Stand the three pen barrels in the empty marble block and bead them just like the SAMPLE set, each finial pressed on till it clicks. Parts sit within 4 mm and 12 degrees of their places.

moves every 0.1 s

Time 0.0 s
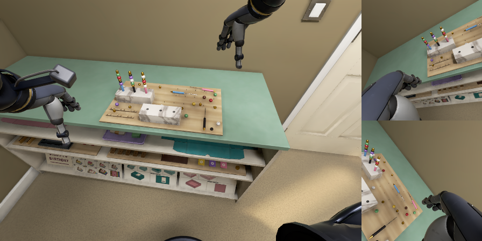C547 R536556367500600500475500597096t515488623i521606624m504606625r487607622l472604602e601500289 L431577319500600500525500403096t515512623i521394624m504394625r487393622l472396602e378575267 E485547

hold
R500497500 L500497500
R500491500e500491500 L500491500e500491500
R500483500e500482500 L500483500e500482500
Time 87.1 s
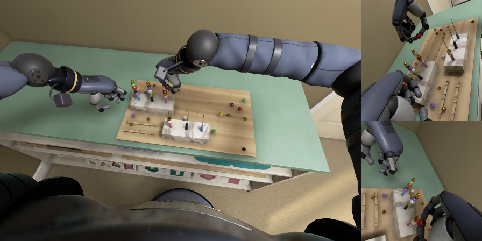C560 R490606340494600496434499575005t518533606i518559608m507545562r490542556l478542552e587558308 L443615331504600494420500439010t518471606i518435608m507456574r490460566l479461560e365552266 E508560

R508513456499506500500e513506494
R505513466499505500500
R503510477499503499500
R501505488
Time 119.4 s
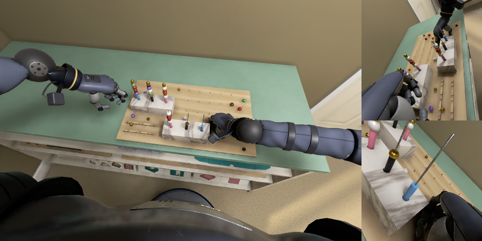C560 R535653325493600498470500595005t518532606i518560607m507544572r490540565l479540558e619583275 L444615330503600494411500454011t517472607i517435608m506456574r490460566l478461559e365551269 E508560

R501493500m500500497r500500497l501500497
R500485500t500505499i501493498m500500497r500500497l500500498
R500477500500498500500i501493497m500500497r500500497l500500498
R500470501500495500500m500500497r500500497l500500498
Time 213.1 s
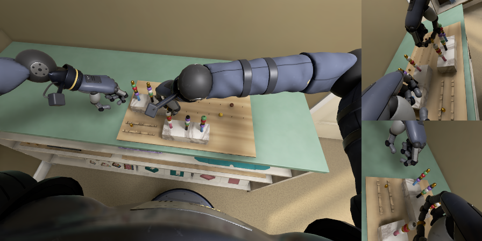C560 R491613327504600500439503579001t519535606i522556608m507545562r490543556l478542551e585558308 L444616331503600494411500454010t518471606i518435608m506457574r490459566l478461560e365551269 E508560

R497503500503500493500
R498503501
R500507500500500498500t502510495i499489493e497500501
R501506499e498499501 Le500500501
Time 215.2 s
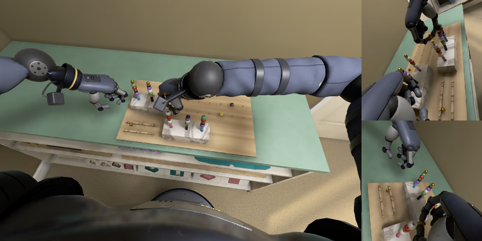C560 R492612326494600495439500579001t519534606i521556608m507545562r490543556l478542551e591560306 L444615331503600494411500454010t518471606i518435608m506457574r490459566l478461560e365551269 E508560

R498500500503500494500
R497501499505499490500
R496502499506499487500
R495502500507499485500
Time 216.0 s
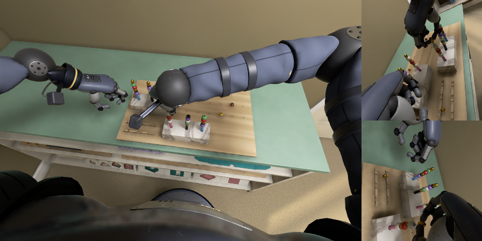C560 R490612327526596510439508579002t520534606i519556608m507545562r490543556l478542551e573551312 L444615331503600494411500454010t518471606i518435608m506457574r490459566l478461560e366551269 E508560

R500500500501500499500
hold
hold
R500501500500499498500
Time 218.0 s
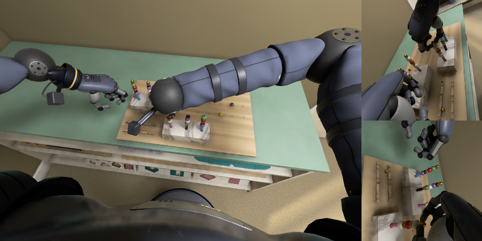C560 R490616327530594512439509579002t520534606i519556608m507545562r490543556l478542551e569552313 L444615331503600494411500454010t518471606i518435608m506457574r490459566l478461560e365551269 E508560

hold
R502500499502500502500
R503498497505500504500
R504498497506500505500
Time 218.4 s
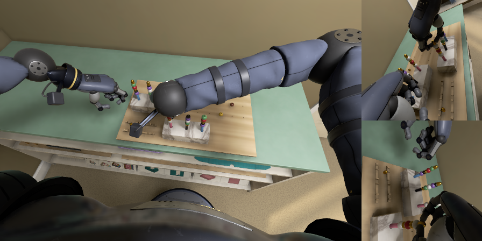C560 R490616326528595516439505579002t520534606i519556608m507545562r490543556l478542551e571552312 L444615330503600494411500454010t518471606i518435608m506457574r490459566l478461560e365551269 E508560

R503498497506500504500
R501499498504500503500
R500500499
R500501500
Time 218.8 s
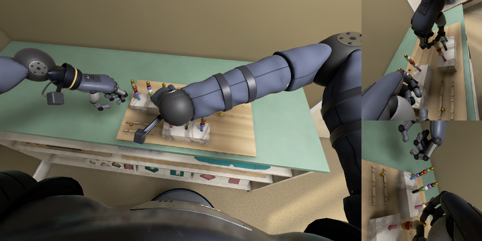C560 R491616326523595521439498579002t519534606i519556608m507545562r490543556l478542551e573553312 L444615331503600494411500454010t518471606i518435608m506457574r490459566l478461560e365551269 E508560

R500502500t500508496i502492495
R500501500t500503499i501497499
Rt500499500i500501500
Rt500497500i499502500
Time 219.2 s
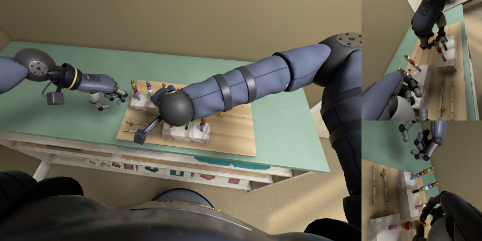C560 R491616326523595521439498579002t519534606i519556608m507545562r490543556l478542551e573554312 L444615331503600494411500454010t518471606i518435608m506457574r490459566l478461560e365551269 E508560

Rt500496501i499504500
Rt500495500i499505500
Rt499498500i499506500m500499505r500498503l500499501
Rm500498507r500497504l501498505
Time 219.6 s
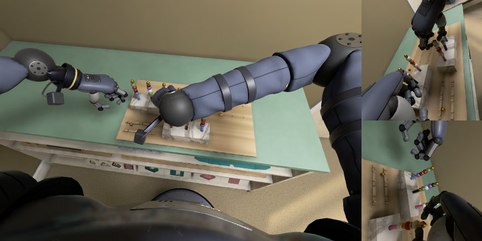C560 R491616326523595521439498579009t519529606i518561608m507545562r490543556l478542551e573554312 L444615331503600494411500454010t518471606i518435608m506457574r490459566l478461560e365551269 E508560

Rt499501500m500499508r500498506l500499504
Rm500500506l500499502
Rt499500500m500500504l500500502
Rm500500503r500500502
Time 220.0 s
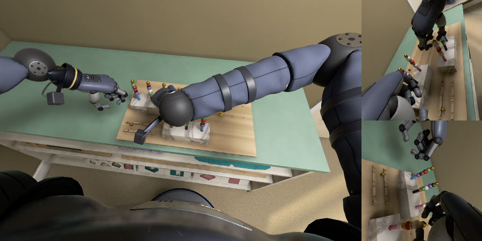C560 R491616326523595521439498579009t518530606i518564608m507543572r490540562l478540555e573554312 L444615331503600494411500454010t518471606i518435608m506457574r490459566l478461560e365551269 E508560

Rr500500502
Rr500500502l500500502
Rr500500502
R501499500
R502492501l501500501
R503485504t500499500e504489500
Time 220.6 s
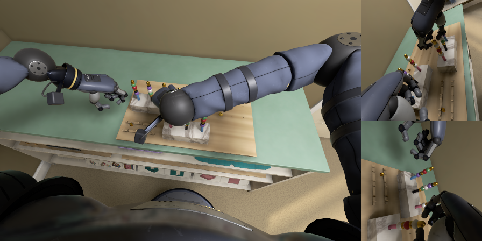C560 R491615326523595521439498579010t518530606i518564608m507543574r490540566l478540559e573553312 L444615331503600494411500454010t518471606i518435608m506457574r490459566l478461560e365551269 E508560

R503485513499500501500e507487498
R504488524498500502500l500499501
R505491538497500504500
R506495548496500505500
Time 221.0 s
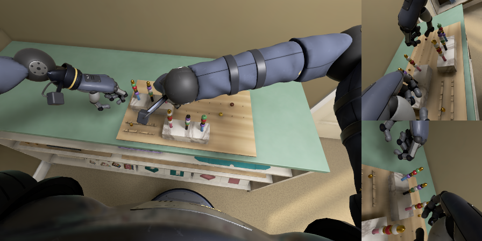C560 R493609336521596519439498579010t518529606i518564608m507543574r490540566l479539560e578549311 L444615331503600494411500454010t518471606i518435608m506457574r490459566l478461560e365551269 E508560

R507507550495500506500
R507518546494500507500e507513498
R506527540494500507500
R505532534494500508500
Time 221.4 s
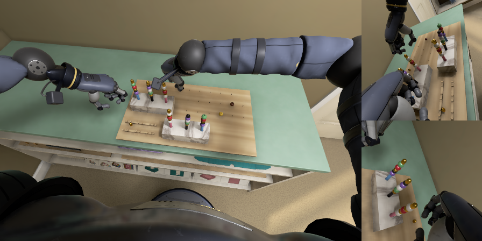C560 R495615355512599510439500579010t518529606i518564608m507543574r490540566l478539560e581554310 L444614331503600494411500454010t518471606i518435608m506457574r490459566l478461560e365551269 E508560

R504535530495500507500
R504535529496500506500
R504536529496500505500
R504536529496500505500e485522500
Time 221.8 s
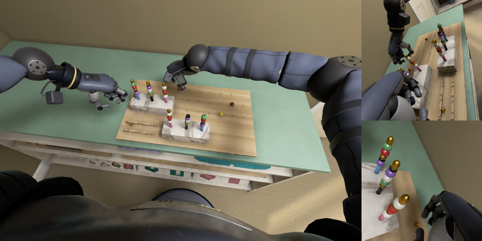C560 R496630368503600502439500579010t518529606i518564608m507543574r490540566l478539560e579565310 L444614331503600494411500454010t518471606i518435608m506457574r490459566l478461560e365551269 E508560

R504536528496500505500e483521499
R503534527497500505500e479523499
R502528521498500504500e480522499
R501519514499500503500e485515499
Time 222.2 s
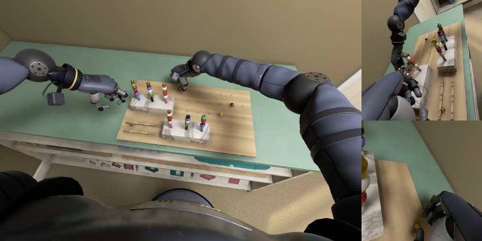C560 R498645379496600496439501579010t518529606i518564608m507543574r490540566l478539560e571575309 L444615330503600494411500454010t518471606i518435608m506457574r490459566l478461560e365551269 E508560

R501510507499500502500
hold
R500500500
hold
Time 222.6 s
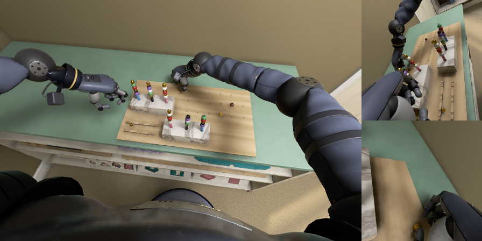C560 R498647381494600495439500579010t518529606i518564608m507543574r490540566l478539560e569577309 L444615331503600494411500454010t518471606i518435608m506457574r490459566l478461560e365551269 E508560

R500501500
R500505500
R500509500
R499511499
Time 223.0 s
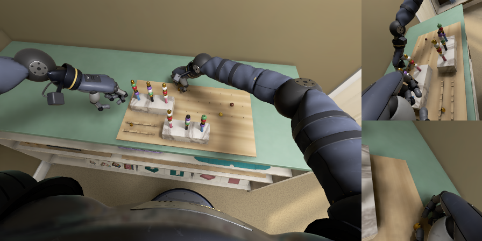C560 R498649381494600495439500579010t518529606i518564608m507543574r490540566l478539560e568578309 L444615331503600494411500454010t518471606i518435608m506457574r490459566l478461560e365551269 E508560

R500510500t500504500i501495500
R500509500t500505500i501494500
R500508500i501494500
Rt500503500i500494500
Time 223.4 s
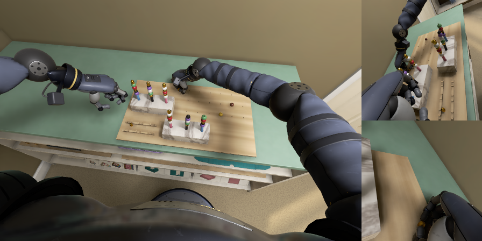C560 R498653381494600495439500579003t518533606i519559608m507543574r490540566l478539560e566580308 L444615331503600494411500454010t518471606i518435608m506457574r490459566l478461560e365551269 E508560

Ri500494500
Rt500499499i500498498l500500499
R501501500t500504496i501495495m500500497r500500498l501501498
Rt501509495i502492494r500500497l501500497
